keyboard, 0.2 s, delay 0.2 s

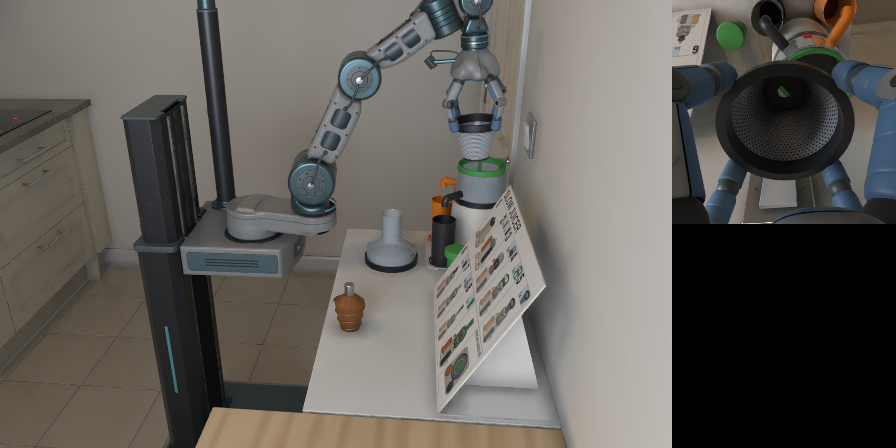R 308 397 1414, 8 100 -1, 85 -6 53, 106, tips 0 -61 157, 63 0 158, 0 64 158, -62 0 158. Base. Camera 761, -1 42 91, 100 2 0

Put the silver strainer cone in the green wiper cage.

> d5 f9 w6 j1 x15
